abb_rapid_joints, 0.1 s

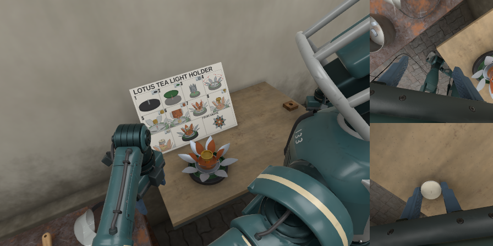R joints 115 115 -124 134 -106 89 74, 234 -425 881, 0 0 -100, 80 61 0, 36. L joints 94 79 -73 122 102 -107 68, 340 343 1053, -1 1 -100, 39 -92 -2, 84. Torso joints 385. Base. Camera -4 452 1571, 62 -45 -64, -66 -75 -11
T_ROB_R: MoveAbsJ [114.7,115.4,-124.4,133.5,-105.6,88.6,74.2], vmax, fine, tool0;
T_ROB_R: g_MoveTo 36.2;
T_ROB_L: MoveAbsJ [93.8,79.1,-73.5,122.5,101.7,-107.5,67.8], vmax, fine, tool0;
T_ROB_L: g_MoveTo 83.9;
Set_torso [385.5];
Set_base [0.0,0.0,0.0];

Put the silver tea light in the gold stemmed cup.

T_ROB_R: MoveAbsJ [115.9,111.6,-123.5,133.6,-103.1,89.7,76.5], vmax, fine, tool0;
T_ROB_R: g_MoveTo 0.0;
Set_base [-0.1,-0.1,0.0];
